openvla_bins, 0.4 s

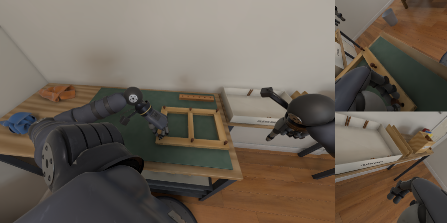R 410 87 452, 0 69 73, 90 -31 30, 57, tips 15 10 124, 24 82 125, 7 83 125, -10 41 66, -22 39 59. L -41 111 569, -1 69 72, -94 -25 23, 6, tips 15 -36 124, 24 -57 125, 6 -57 125, -10 -42 56, -22 -42 51. Base. Camera 561, 0 -68 -73

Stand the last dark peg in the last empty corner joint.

128 128 128 128 128 128 152 128 128 128 128 128 128 128 128 128 128 128 128 128 128 128 128 135 135 127 128 128 0 128 128 128 128 128 128 128 128 128 128 128 128 128 128 128 128 128 128
